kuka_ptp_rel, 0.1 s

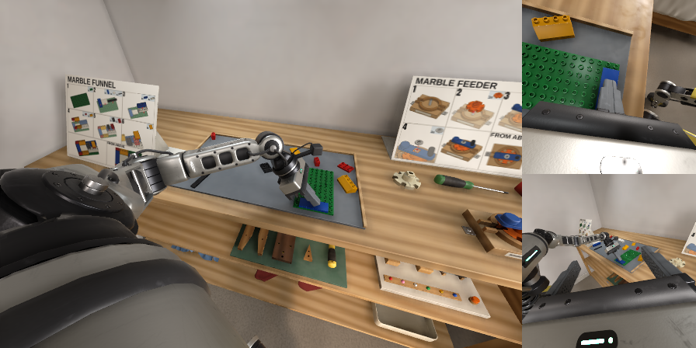R joints 26 41 18 116 -58 85 -32, 368 -213 1134, 18 98 -9, 98 -18 2, 110. L joints 33 55 -38 105 -97 62 -34, 470 193 836, 30 -58 -76, -89 -45 -1, 0. Torso joints 355. Base. Head 43 40. Camera 100 56 1238, 56 52 -64, 68 -74 0

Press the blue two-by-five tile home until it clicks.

L: PTP_REL {A1 0.19, A2 0.39, A3 0.51, A4 0.64, A5 0.35, A6 -0.10, A7 0.28}
